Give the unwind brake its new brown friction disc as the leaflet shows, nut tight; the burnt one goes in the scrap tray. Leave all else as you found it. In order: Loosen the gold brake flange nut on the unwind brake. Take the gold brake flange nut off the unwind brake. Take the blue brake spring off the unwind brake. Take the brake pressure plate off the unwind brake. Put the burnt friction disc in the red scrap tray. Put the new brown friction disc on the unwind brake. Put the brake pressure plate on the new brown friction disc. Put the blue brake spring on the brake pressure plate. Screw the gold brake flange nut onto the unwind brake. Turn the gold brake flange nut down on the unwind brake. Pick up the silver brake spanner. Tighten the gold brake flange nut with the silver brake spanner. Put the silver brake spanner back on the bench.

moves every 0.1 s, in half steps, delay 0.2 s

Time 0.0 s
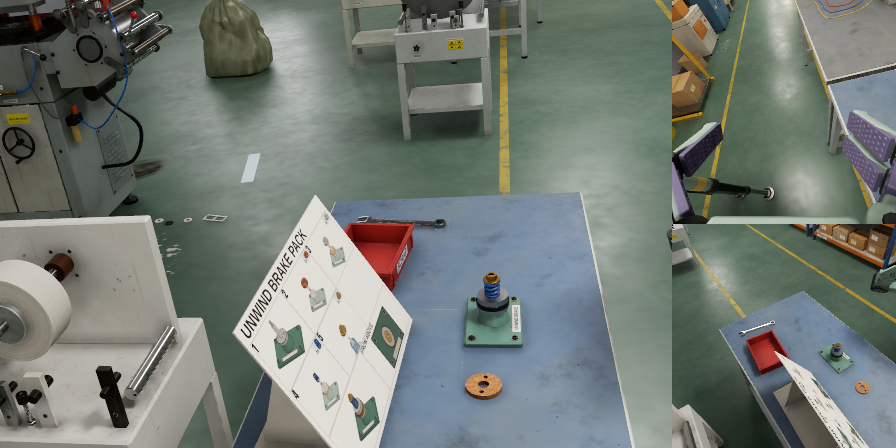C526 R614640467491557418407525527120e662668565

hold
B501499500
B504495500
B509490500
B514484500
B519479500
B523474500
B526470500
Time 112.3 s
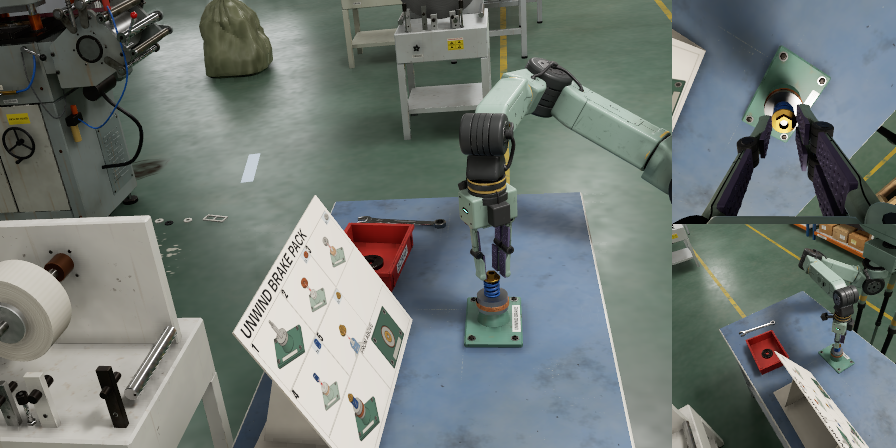C526 R546676546500600500591500541027e587625626

R500502500500392500500
R501502498500384500500
R501500498500386500500e489522499
R500500500500384500500e496510500
R500500500500384500500e502498501
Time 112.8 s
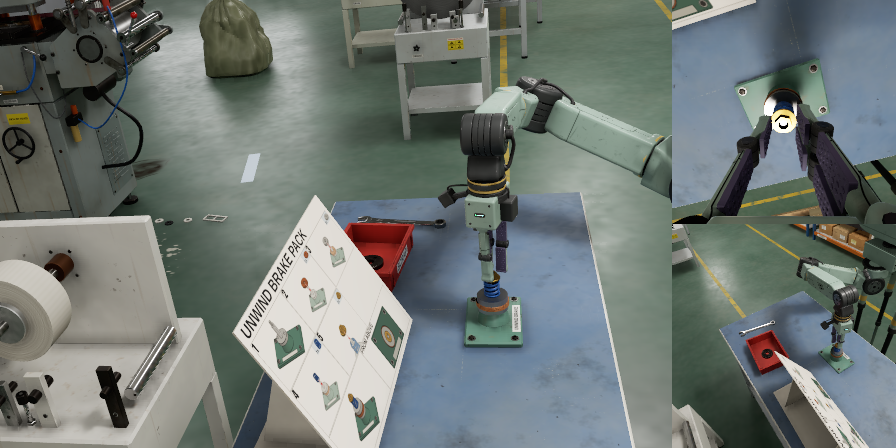C526 R546676546500600500529500596027e582635626

R500500500500382500500e500500500
R500500500500384500500e498504499
R500500500500384500500e500502500
R500500500500384500500e500502500
R500498500500384500500e502496501
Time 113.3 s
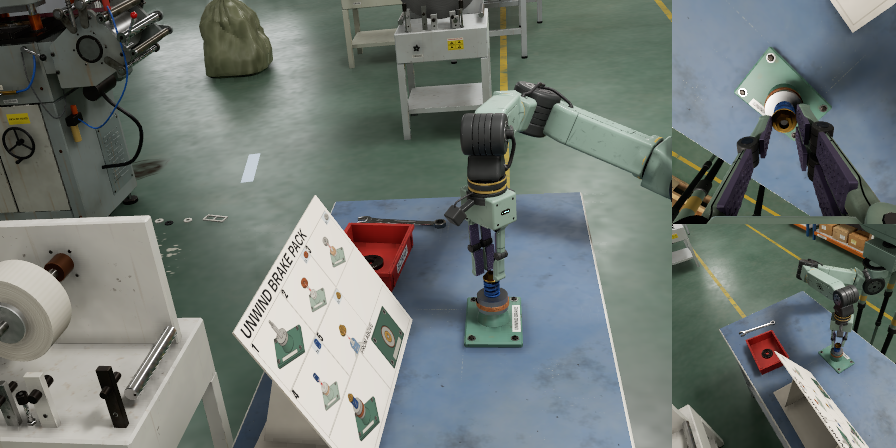C526 R546676546500600500424500565027e582636626

R500500500500384500500e500500500
R500500500500382500500e502496501
R500500500500382500500
R500500500500384500500e500498500
R500502500500384500500e500500500
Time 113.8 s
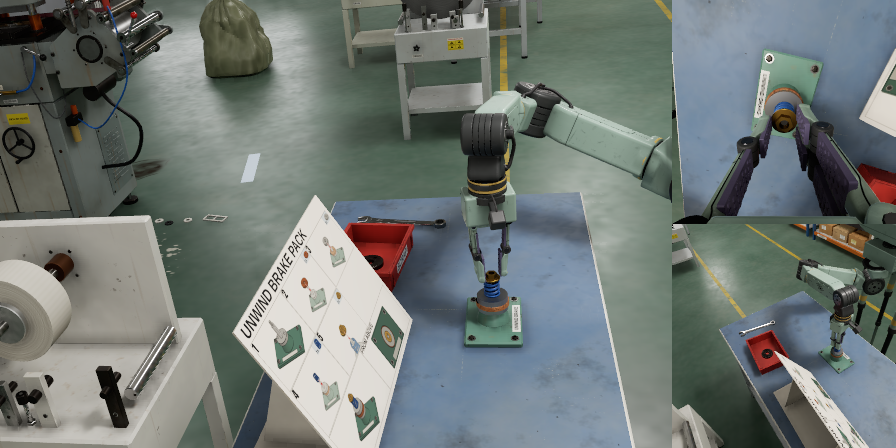C526 R546676546500600500403500477027e582636626

R502500501500384500500e504490500
R500500500500384500500e500502500
R499500502500384500500e503492499
R500500500500384500500
R500498500500386500500e498502499
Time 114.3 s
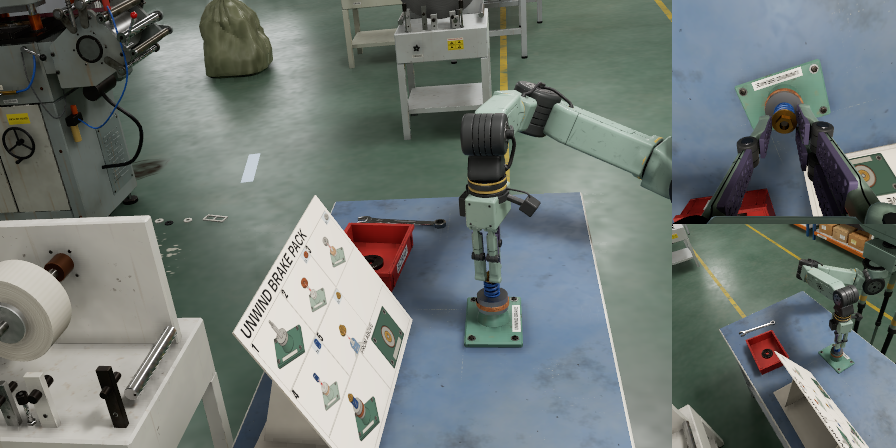C526 R546676546500600500472500404027e582635626

R500500500500384500500e500500500
R500500500500394500500
R500500500500414500500
R498502499500446500500
hold
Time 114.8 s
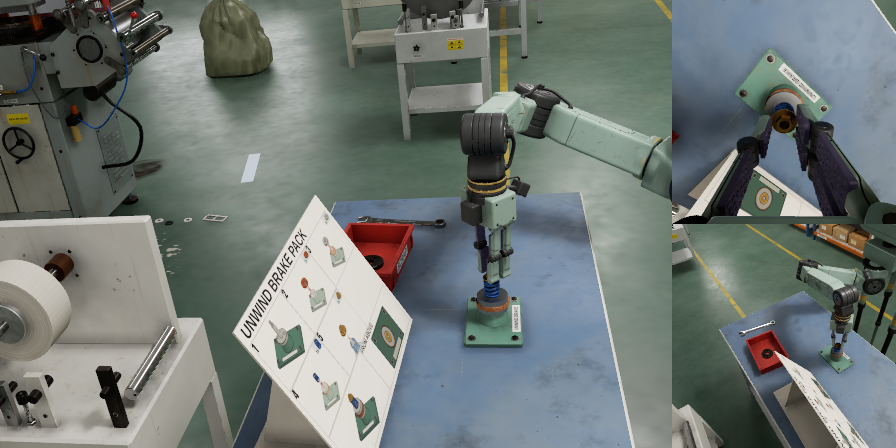C526 R546676546500600500564500424027e581639626

hold
R502500501500500500485
hold
hold
hold
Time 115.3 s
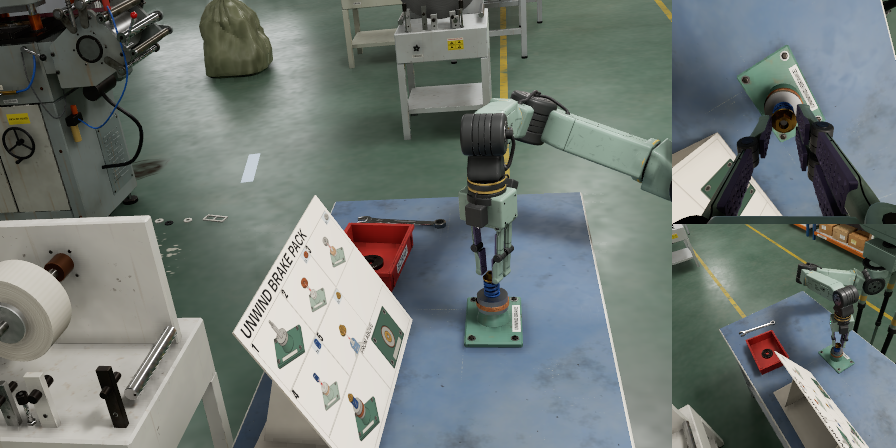C526 R546676546500600500576500435023e581640626

hold
hold
R500498500500506500493
R500498500500536500500
R500500500500568500500
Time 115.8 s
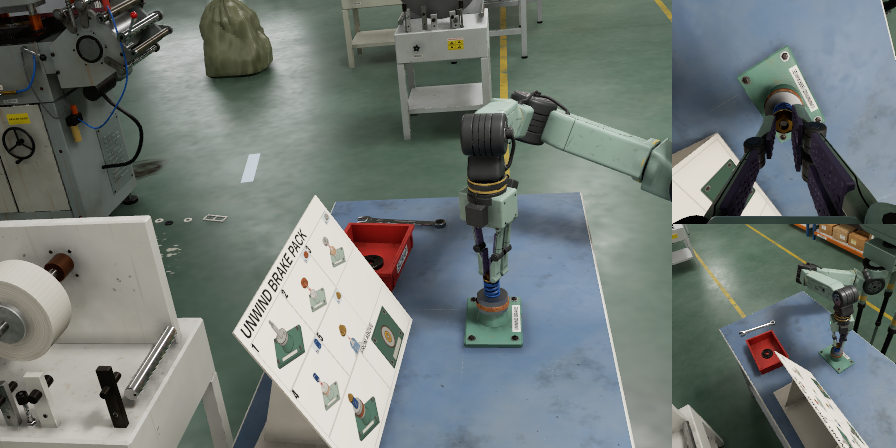C526 R546676546500600500575500434017e581640626

R500500500500596500500
R500500500500608500500e520456501
R500500500500616500500
R500500500500614500500
R500500500500616500500e510478498
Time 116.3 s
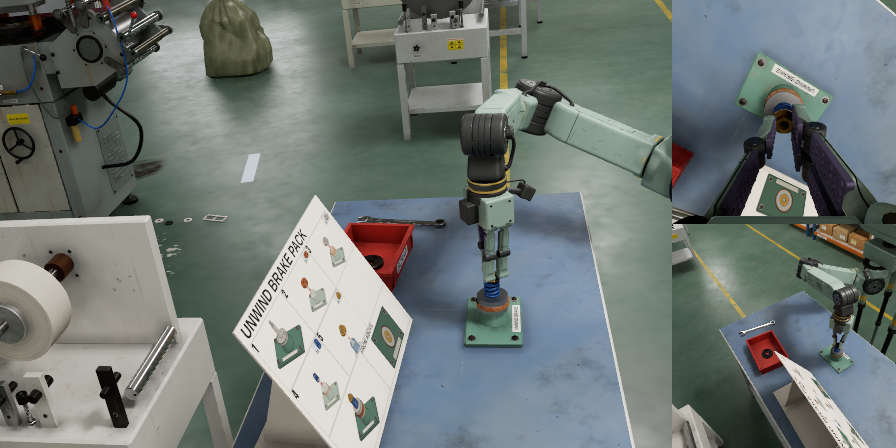C526 R546676546500600500512500401017e585631626

R500500500500618500500e506484496
R500500500500616500500e500500500
R500500500500614500500e498502499
R500500500500616500500e497506501
R500500500500618500500e501496498
